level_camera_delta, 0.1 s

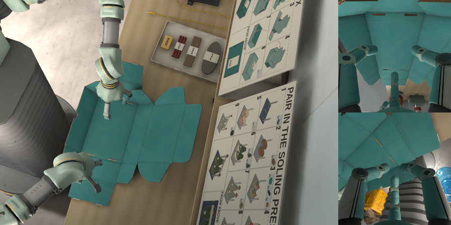R -224 1458 346, 6 96 26, -98 11 -19, 24, tips 0 -20 147, 17 10 147, -16 10 147. L -152 1481 575, -4 99 -15, 96 8 28, 74, tips 0 45 146, 39 -23 146, -39 -23 146. Base. Camera 1593, 3 94 35, 100 -4 0

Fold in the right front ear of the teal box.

R489497471498475493501t500500500i500500500m500500500 L499567500499500500499t500499500i500500500m500500500 B500500500
